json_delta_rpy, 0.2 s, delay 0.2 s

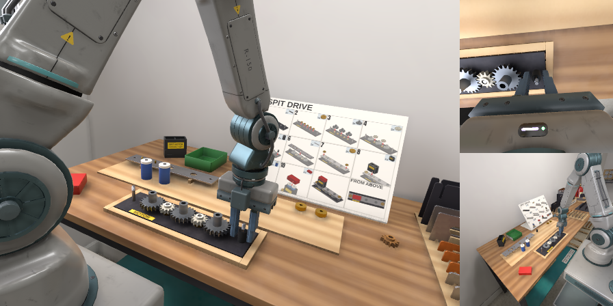R 392 -153 883, 1 0 -100, 0 -100 0, 26. Base. Camera -69 -311 1220, 87 38 -32, 43 -90 9

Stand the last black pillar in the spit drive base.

{"arm": {"position": {"x": 5.0, "y": 2.0, "z": 29.9}}}
